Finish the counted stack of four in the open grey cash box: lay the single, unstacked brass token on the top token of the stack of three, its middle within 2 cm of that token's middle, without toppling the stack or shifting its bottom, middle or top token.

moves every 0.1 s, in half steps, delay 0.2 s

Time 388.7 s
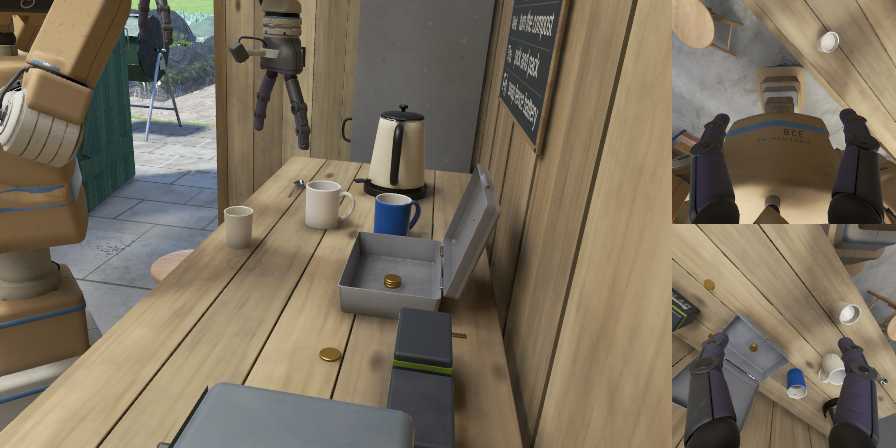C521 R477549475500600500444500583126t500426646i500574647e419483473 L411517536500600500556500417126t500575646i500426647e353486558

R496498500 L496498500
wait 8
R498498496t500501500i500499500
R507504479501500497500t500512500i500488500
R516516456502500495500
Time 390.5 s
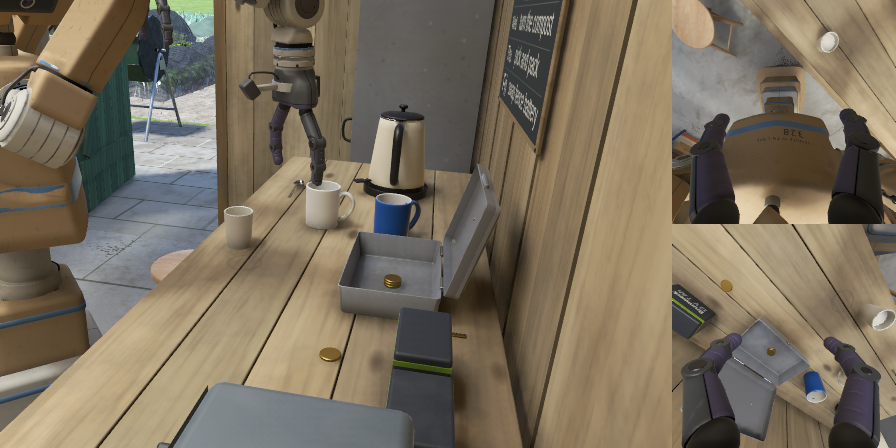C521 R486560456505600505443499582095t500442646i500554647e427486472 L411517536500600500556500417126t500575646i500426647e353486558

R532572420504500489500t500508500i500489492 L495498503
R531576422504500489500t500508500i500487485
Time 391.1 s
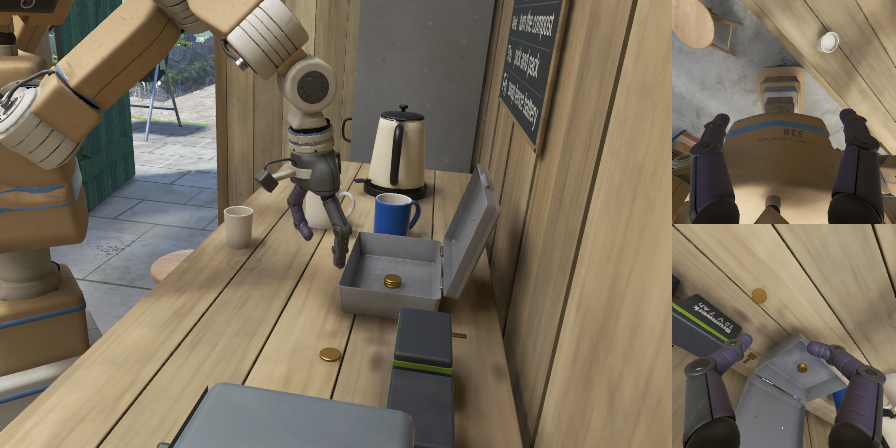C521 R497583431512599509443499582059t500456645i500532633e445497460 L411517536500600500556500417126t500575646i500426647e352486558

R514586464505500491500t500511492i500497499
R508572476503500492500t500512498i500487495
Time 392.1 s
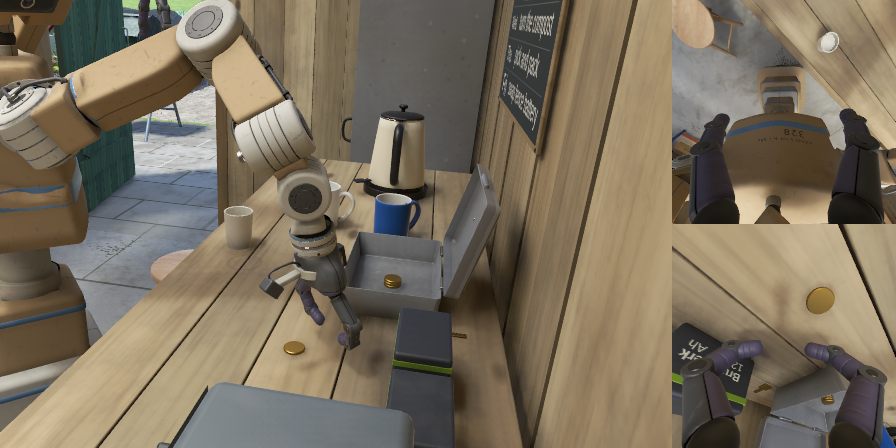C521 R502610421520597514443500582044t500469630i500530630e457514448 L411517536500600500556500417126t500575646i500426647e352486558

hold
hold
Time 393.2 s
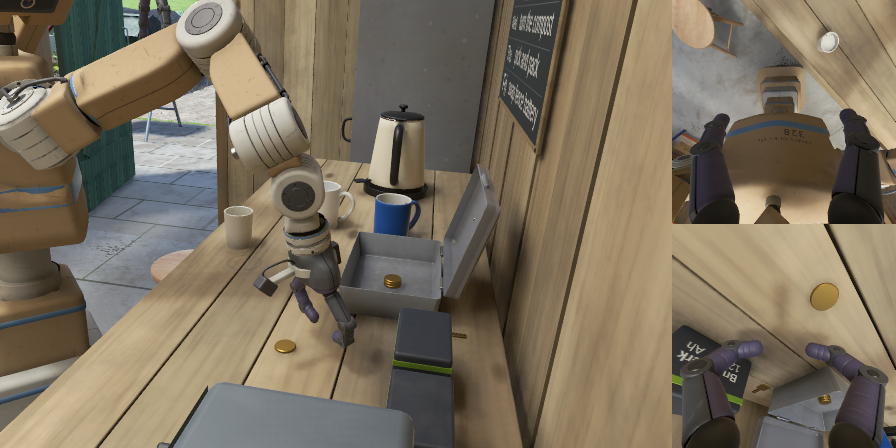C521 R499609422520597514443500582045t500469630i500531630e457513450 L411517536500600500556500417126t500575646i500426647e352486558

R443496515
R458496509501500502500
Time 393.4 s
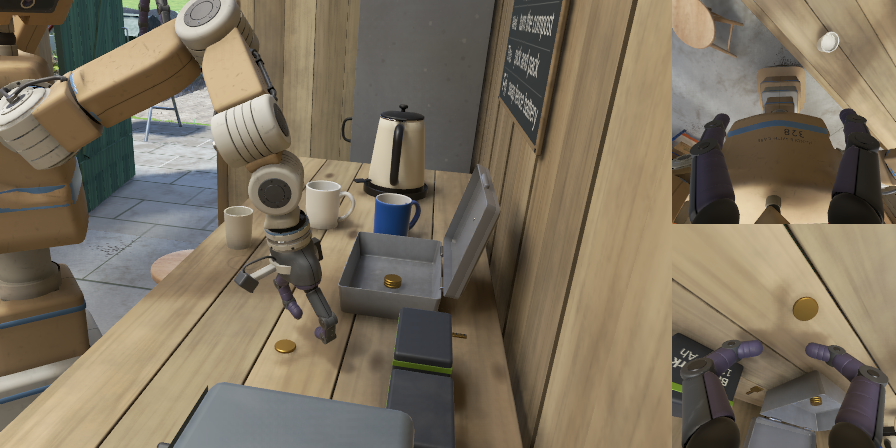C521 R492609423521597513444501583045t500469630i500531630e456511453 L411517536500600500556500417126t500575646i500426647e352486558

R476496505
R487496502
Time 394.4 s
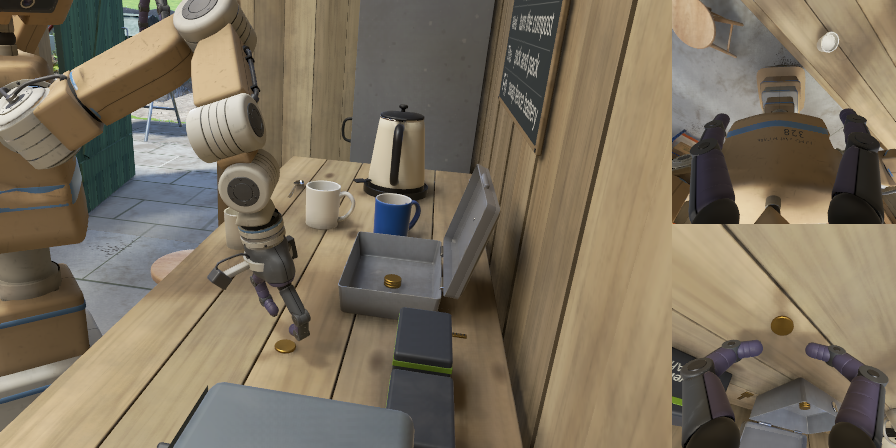C521 R485610425520597514444500583045t500469630i500531630e455509456 L411517536500600500556500417126t500575646i500426647e352486558

R498528501
R496522502
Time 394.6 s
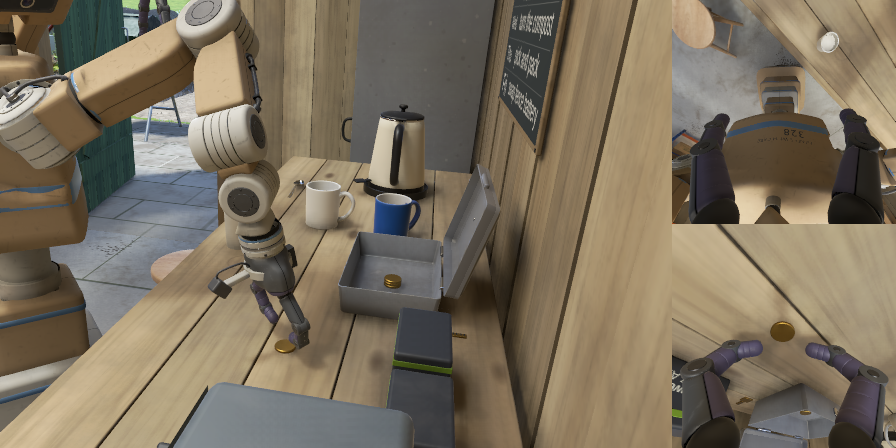C521 R485614425520597514444500583045t500469630i500531630e456511455 L411517536500600500556500417126t500575646i500426647e352485558

R496514502
R496510500
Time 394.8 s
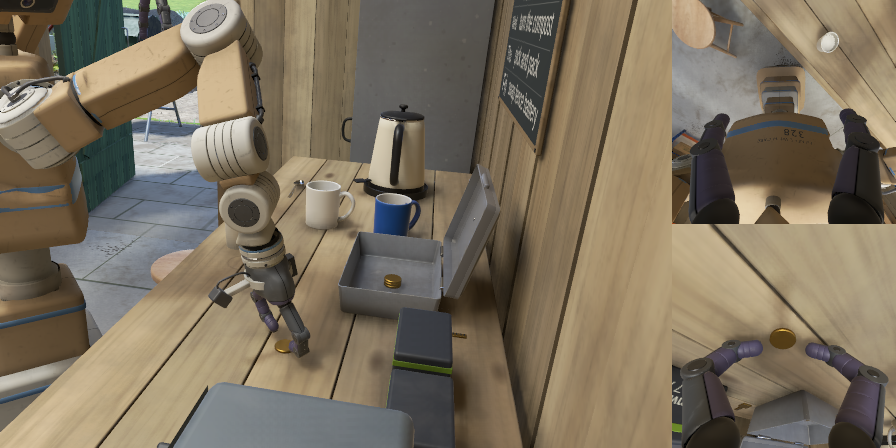C521 R485617425520597514444500583045t500469630i500531630e457513455 L411517536500600500556500417126t500575646i500426647e352486558

hold
hold
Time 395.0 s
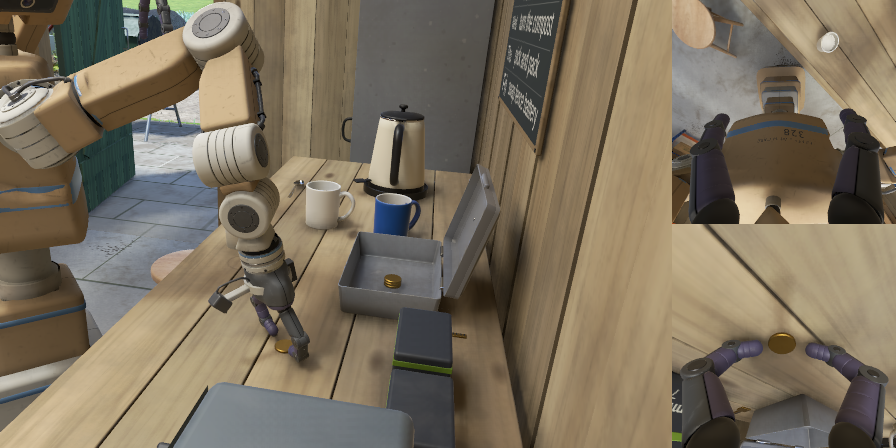C521 R485618425520597514444500583045t500469630i500531630e458515455 L411517536500600500556500417126t500575646i500426647e352485558

hold
Rt500507500i500496500
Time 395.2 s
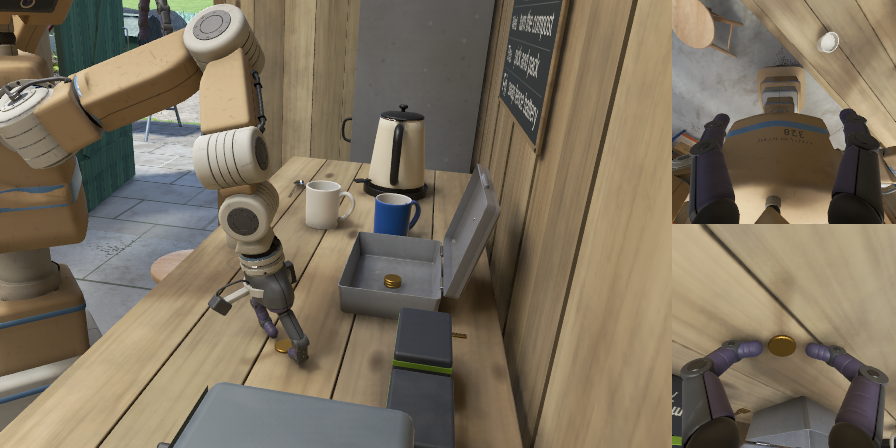C521 R485619425520597514444500583045t500469630i500531630e458515454 L411517536500600500556500417126t500575646i500426647e352485558

hold
Ri500496500
Rt500503500i500496501
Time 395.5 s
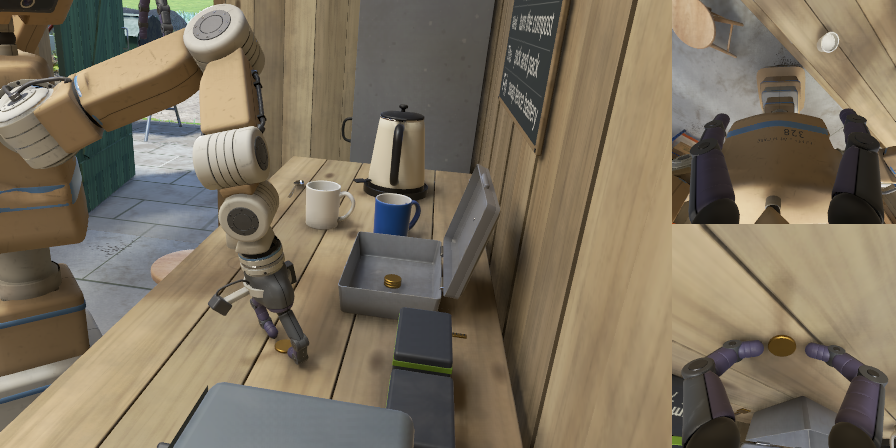C521 R485619425520597514444500583040t500472630i500529630e458515454 L411517536500600500556500417126t500575646i500426647e352485558

Ri500496500
Rt500497500i500496500
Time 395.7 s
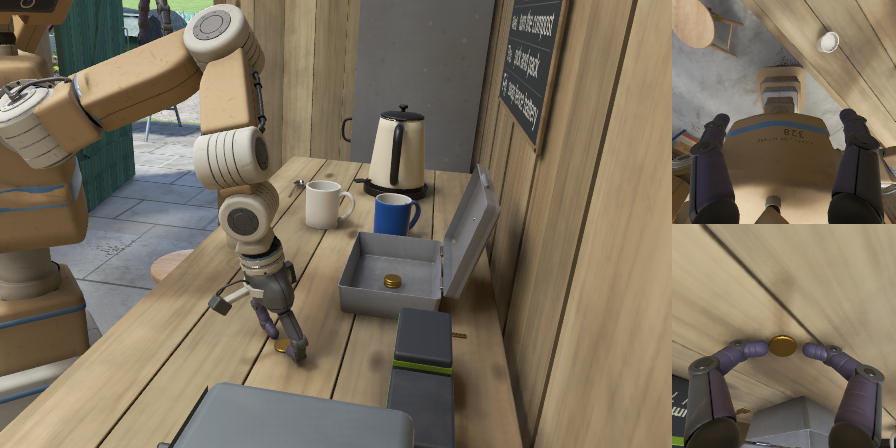C521 R485619425520597514444500583034t500476630i500527630e458515454 L411517536500600500556500417126t500575646i500426647e352486558

Rt500496500i500495500
Ri500495500
hold
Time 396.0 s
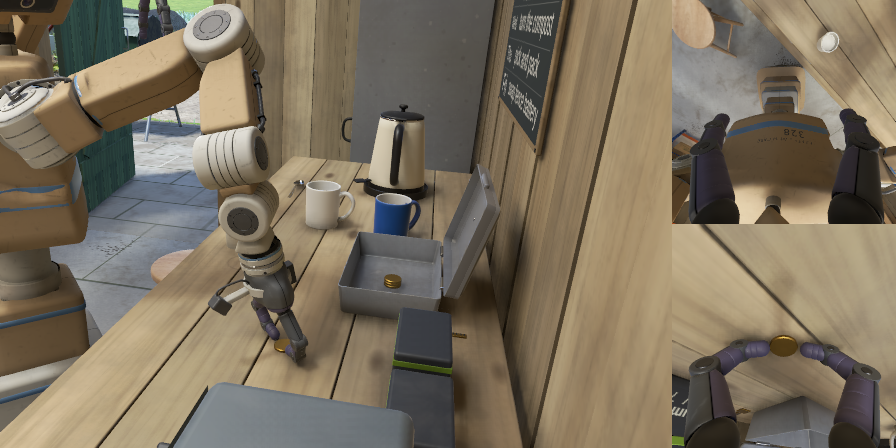C521 R485619425520597514444500583031t500476630i500524630e458515454 L411517536500600500556500417126t500575646i500426647e352486558

Ri500495500
Ri500495500
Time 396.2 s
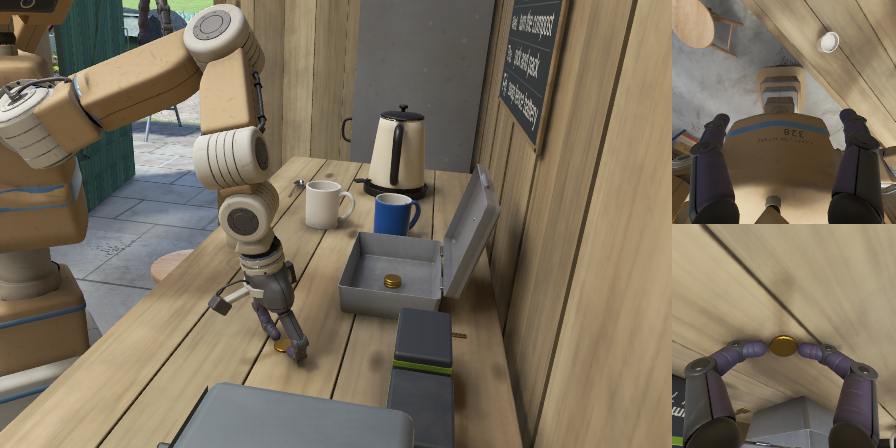C521 R485619425520597514444500583031t500473630i500522630e458515454 L411517536500600500556500417126t500575646i500426647e352486558

hold
Ri500495500
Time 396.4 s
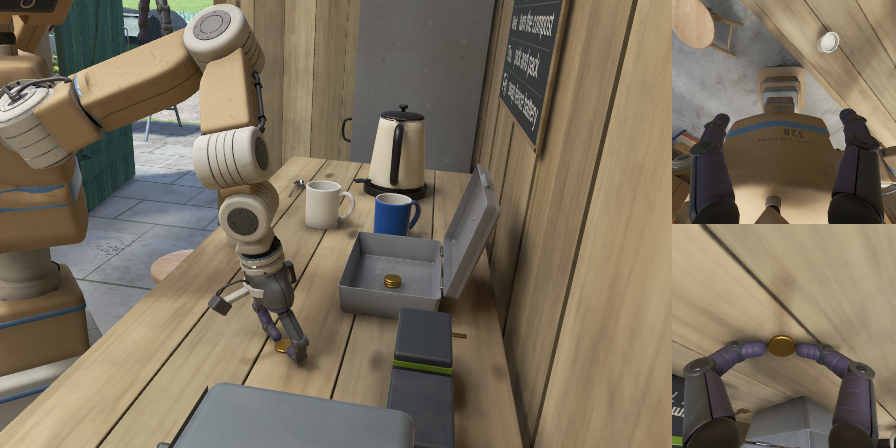C521 R485619425520597514444500583030t500473630i500519630e458515454 L411517536500600500556500417126t500575646i500426647e352485558

Rt500503500i500499500
Rt500506499i500497498
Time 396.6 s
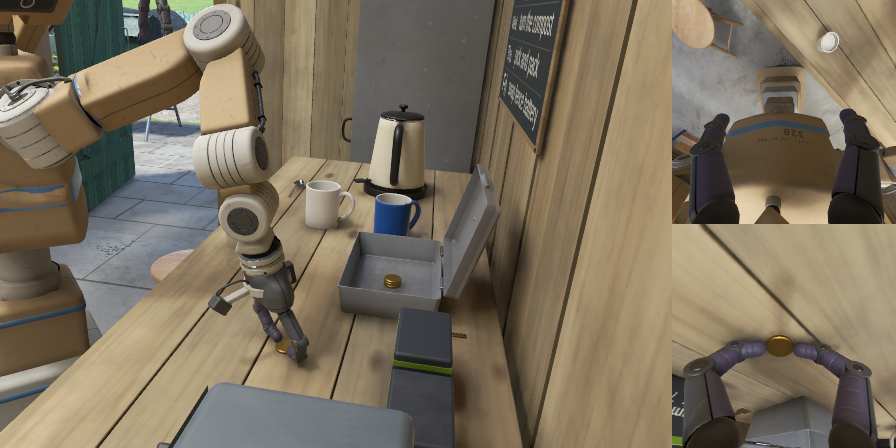C521 R485619425520597514444500583027t500473630i500517630e458515454 L411517536500600500556500417126t500575646i500426647e352485558

Ri500496498
Rt500506498i500494497
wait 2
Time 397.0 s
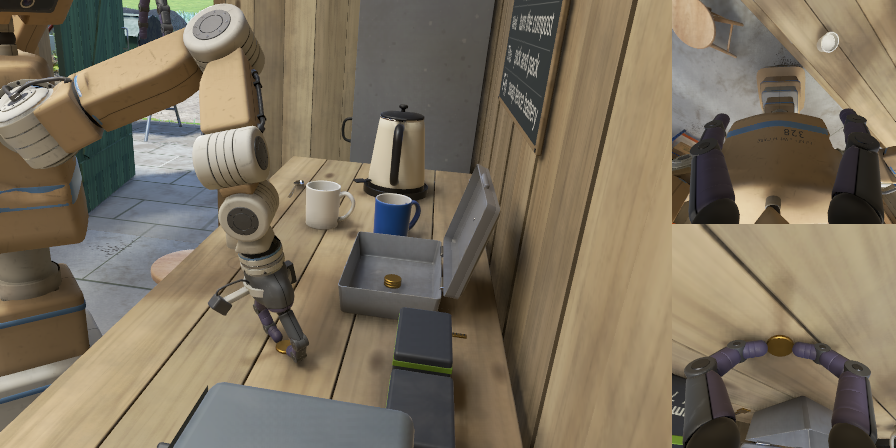C521 R485619425520597514444500583025t500475630i500517631e458515454 L411517536500600500556500417126t500575646i500426647e352486558

R499490503i500493497
R499482503
R501470506t500506498i500491496
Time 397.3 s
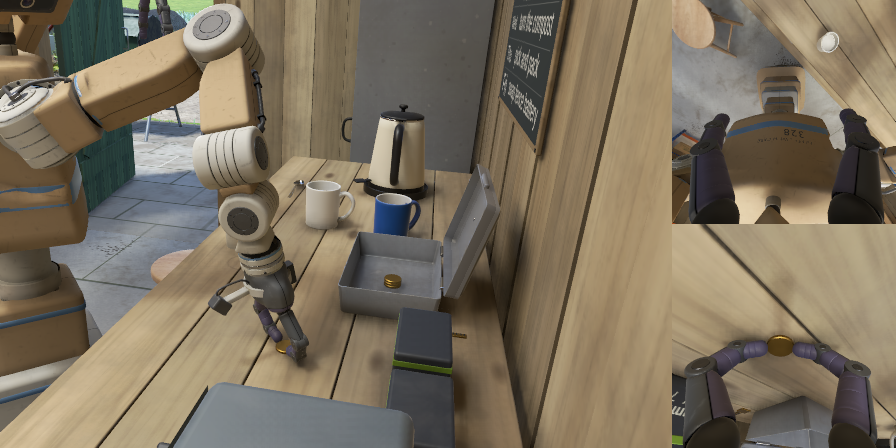C521 R485619425520597514444500583025t500475630i500517631e458515454 L411517536500600500556500417126t500575646i500426647e352486558

R504460509
R511444517t500507497i500490495
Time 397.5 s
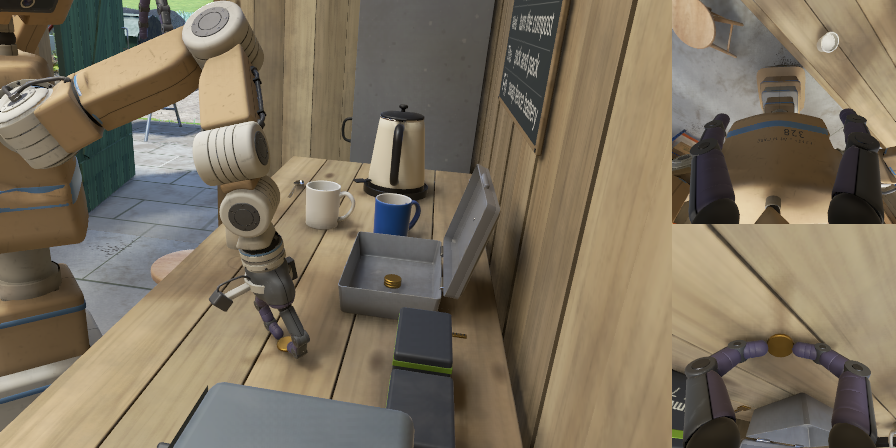C521 R485617425520597514444500583025t500475630i500517631e458514455 L411517536500600500556500417126t500575646i500426647e352486558

R519432526
R533424540
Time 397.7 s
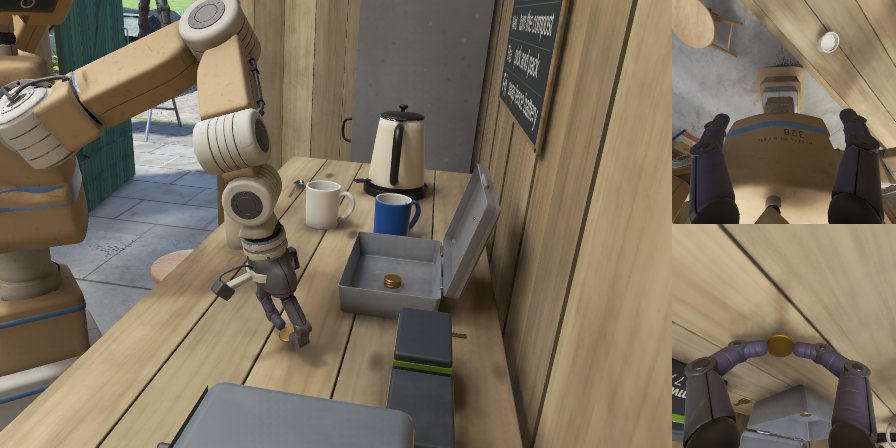C521 R486613426520597514444500583025t500475630i500517631e456512456 L411517536500600500556500417126t500575646i500426647e352485558

R544426554
R551436564
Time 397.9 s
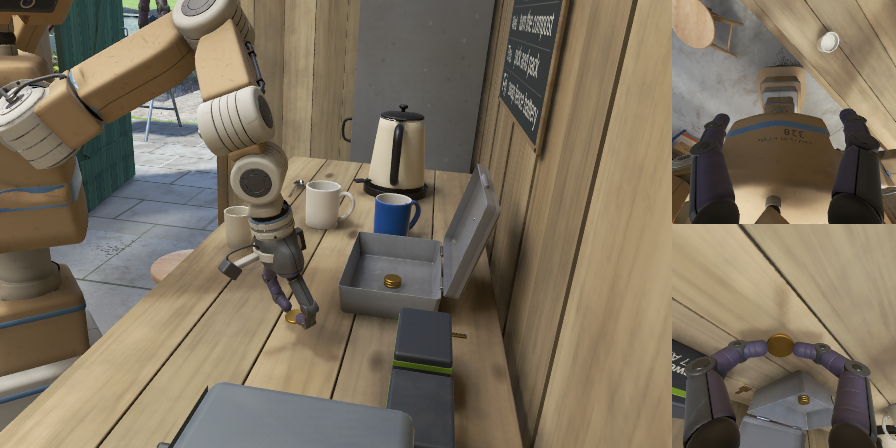C521 R488606429520597514444500583025t500475630i500517631e454508459 L411517536500600500556500417126t500575646i500426647e352485558

R558446572500498500500
R562460577
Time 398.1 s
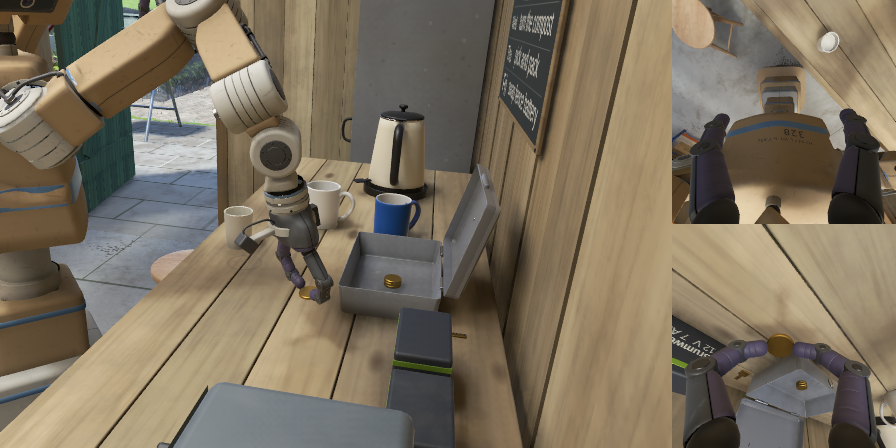C521 R494599435520597513444500583025t500475630i500517631e451504463 L411517536500600500556500417126t500575646i500426647e352485558

R563470578
R566480581
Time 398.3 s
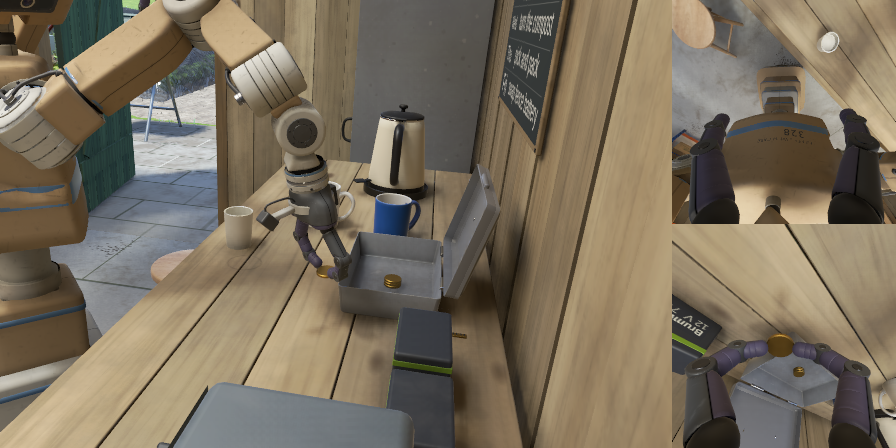C521 R500594443519597513443500582025t500475630i500517631e449503466 L411517536500600500556500417126t500575646i500426647e352486558

R566490581
R565500579
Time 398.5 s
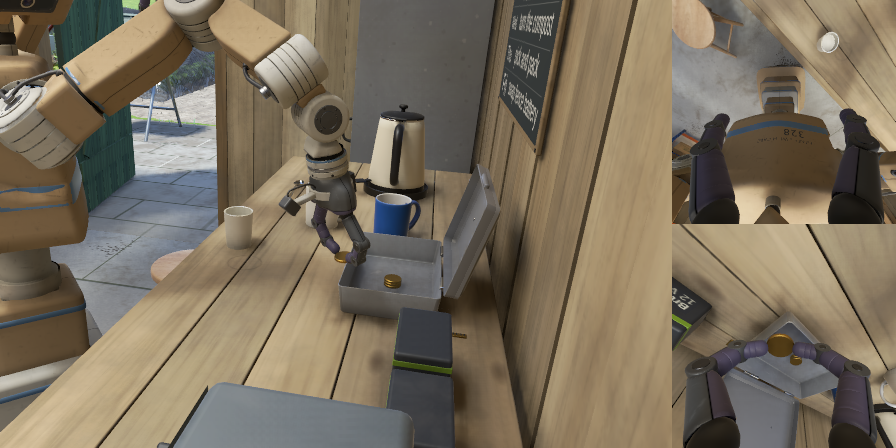C521 R507591451519597513443500582025t500475630i500517631e448503468 L411517536500600500556500417126t500575646i500426647e352486558

R565510579
R563522578
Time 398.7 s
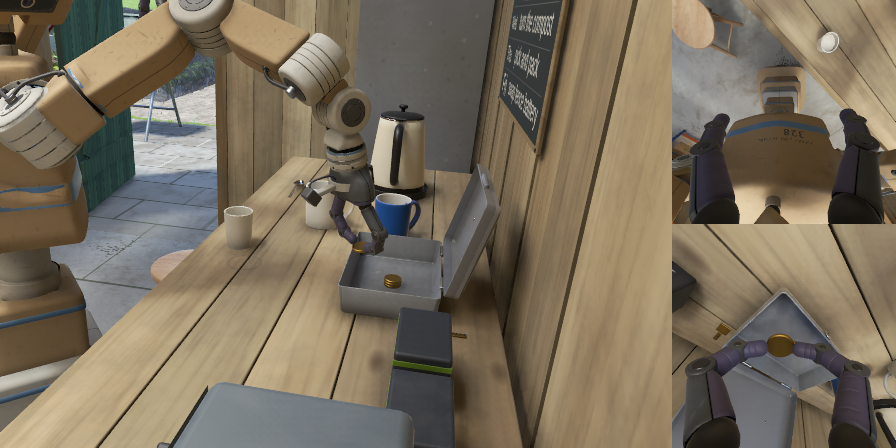C521 R514591459519597513443500582025t500475630i500517631e450505469 L411517536500600500556500417126t500575646i500426647e352485558

R559532571
R545538556e539576488
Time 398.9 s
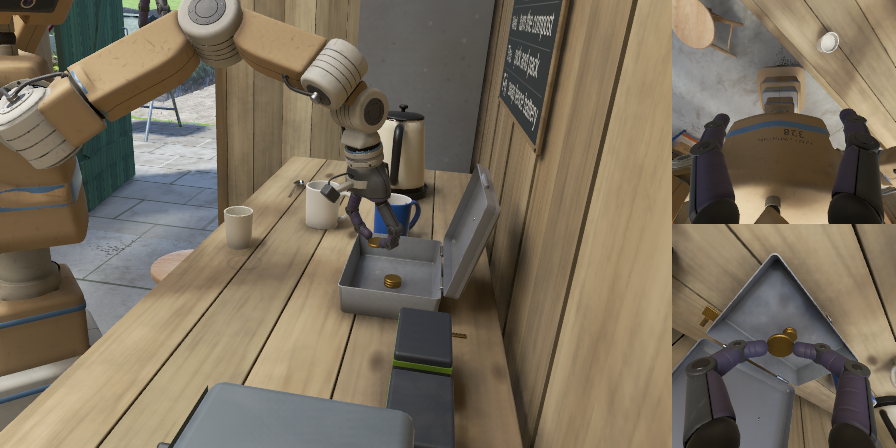C521 R521593468519597513443500582025t500475630i500517631e452509468 L411517536500600500556500417126t500575646i500426647e352485558

R534542541e534576488
R519540526e524562490
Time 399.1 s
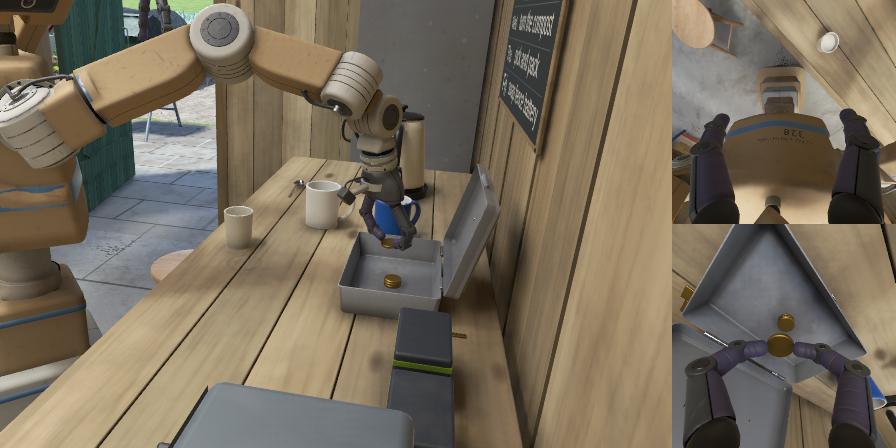C521 R527596475519597513443500582025t500475630i500517631e456515467 L411517536500600500556500417126t500575646i500426647e352485558

R509530513e517548489
R501518506
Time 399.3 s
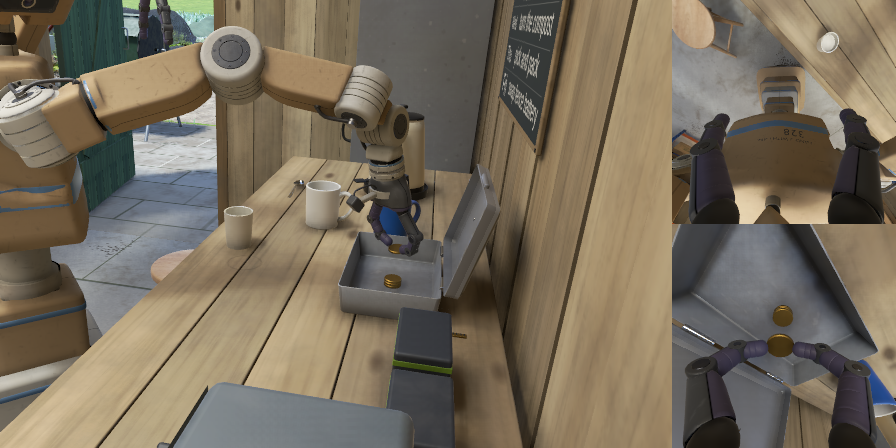C521 R531601479519597513443500582025t500475630i500517631e459523466 L411517536500600500556500417126t500575646i500426647e352485558

R496508502
hold
